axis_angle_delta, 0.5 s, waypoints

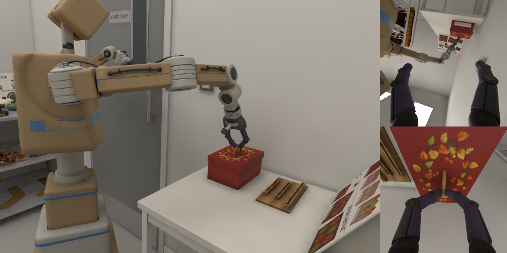R 618 -234 134, 38 20 -90, -48 88 -1, 2, tips 0 -10 145, 0 9 146. L 334 264 367, 23 -91 -35, 91 32 -26, 126, tips 0 75 146, 0 -74 147. Base. Camera 45 -1024 450, 40 88 -25, 91 -40 5

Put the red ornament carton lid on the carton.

right position: -0.1 0.0 -1.3; gripper: 0.0; thumb: 0.0 1.0 -0.5; index: 0.0 -1.4 -0.6
left rotation: 0.50 -0.84 0.22 0.1
base: 0.0 0.0 0.0
